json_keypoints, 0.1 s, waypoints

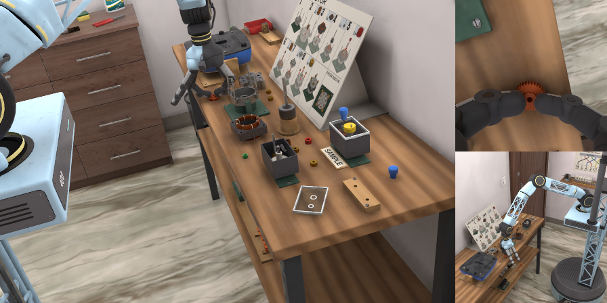R 532 626 13, 0 1 -100, -94 34 0, 8, tips 0 -18 158, 30 119 162, 0 13 160, -30 118 163. Camera 345 -730 615, 12 85 -51, 96 -24 -16
{"arm": {"points": [531.7, 625.0, 132.7, 545.0, 621.1, 12.7, 518.8, 630.5, 12.7], "thumb": [0.0, -17.7, 158.0], "index": [30.3, 118.9, 162.2], "middle": [0.0, 13.4, 159.9], "ring": [-30.3, 117.6, 163.2]}}

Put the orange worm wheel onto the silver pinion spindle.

{"arm": {"points": [528.6, 615.8, 182.7, 538.9, 612.7, 62.8, 520.0, 619.5, 62.7], "thumb": [0.0, -13.7, 156.0], "index": [30.3, 109.5, 169.2], "middle": [0.0, 8.3, 157.2], "ring": [-30.3, 108.1, 169.7]}}
